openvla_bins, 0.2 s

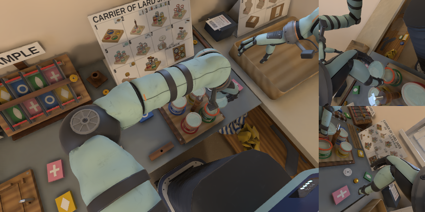R 333 -178 591, -6 41 91, -91 -40 12, 68, tips 13 -1 104, 18 79 106, 3 80 105. L 204 -20 550, -6 41 91, -98 16 -14, 53, tips 13 -6 104, 18 -71 105, 4 -71 105. Base. Camera 656, 6 -41 -91

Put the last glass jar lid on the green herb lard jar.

128 128 128 128 128 128 216 128 128 128 128 128 128 128 128 128 131 136 152 128 128 128 120 128 130 128 128 127 128 128 127 128 128 128 128
